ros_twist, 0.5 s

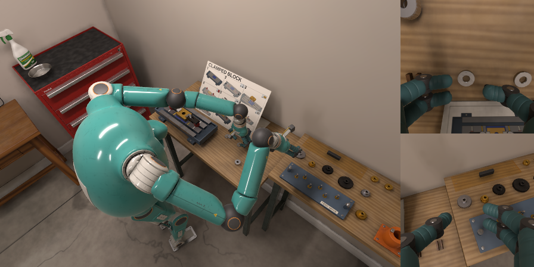R 563 -391 230, 69 -6 -72, -9 -100 0, 41, tips 0 -30 145, 12 29 146, -12 29 147. L 511 -134 27, 0 1 -100, -13 99 1, 36, tips 0 27 130, 12 -26 130, -12 -26 131. Base. Camera 5 -710 1066, 28 56 -78, 82 -56 -11

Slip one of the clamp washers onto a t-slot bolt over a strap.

right_twist: {linear: {x: 0.000, y: 0.000, z: 0.000}, angular: {x: 0.00, y: 0.00, z: 0.00}}
right_gripper: {position: 0.042}
right_thumb: {thumb_x: 0.000, thumb_y: 0.000, thumb_z: 0.000}
right_index: {index_x: 0.000, index_y: 0.000, index_z: 0.000}
right_middle: {middle_x: 0.000, middle_y: 0.000, middle_z: 0.000}
left_twist: {linear: {x: -0.003, y: 0.001, z: -0.052}, angular: {x: 0.01, y: 0.00, z: 0.00}}
left_gripper: {position: 0.036}
left_thumb: {thumb_x: 0.000, thumb_y: 0.000, thumb_z: 0.000}
left_index: {index_x: 0.000, index_y: 0.000, index_z: 0.000}
left_middle: {middle_x: 0.000, middle_y: 0.000, middle_z: 0.000}
cmd_vel: {linear: {x: 0.000, y: 0.000}, angular: {z: 0.000}}
